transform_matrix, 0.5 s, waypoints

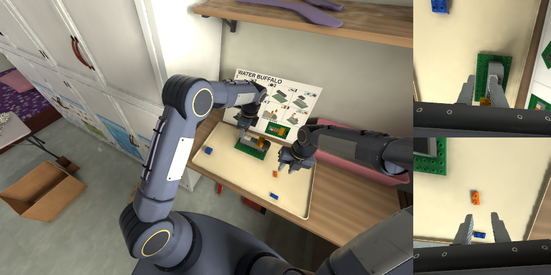R 455 -166 920, -1 0 -100, 7 -100 0, 31. L 558 44 954, 0 0 -100, 99 -15 0, 25. Base. Camera 45 26 1519, 58 23 -78, 37 -93 0
right matrix: 0.997 0.073 -0.005 0.455 0.073 -0.997 0.003 -0.166 -0.005 -0.004 -1.000 0.920; gripper: 0.031
left matrix: 0.152 0.988 0.001 0.558 0.988 -0.152 -0.004 0.044 -0.004 0.002 -1.000 0.954; gripper: 0.025
base: 0.000 0.000 0.000

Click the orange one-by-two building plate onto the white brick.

right matrix: 0.997 0.073 -0.001 0.476 0.073 -0.997 0.004 -0.150 -0.001 -0.004 -1.000 0.885
left matrix: 0.153 0.988 0.000 0.464 0.988 -0.153 -0.001 0.160 -0.002 0.000 -1.000 0.990
